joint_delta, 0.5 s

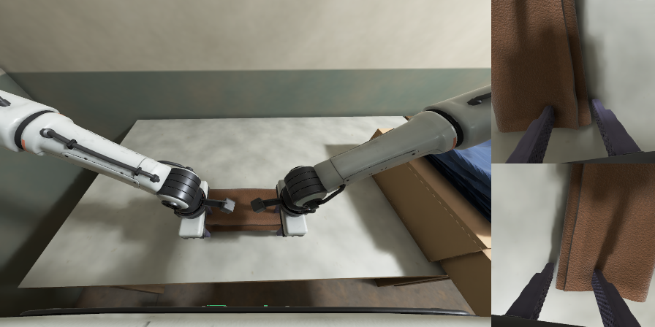R joints 103 25 -128 125 -108 58 12, 352 -108 820, 14 1 -99, 99 2 14, 58. L joints 104 27 -129 127 71 -59 14, 348 121 821, 14 1 -99, -99 -2 -14, 58. Torso joints 365. Base. Head 0 49. Camera 148 0 1332, 66 0 -75, 0 -100 0

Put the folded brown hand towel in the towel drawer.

R492500499494495499499500 L479508513494490488493499 B500500500
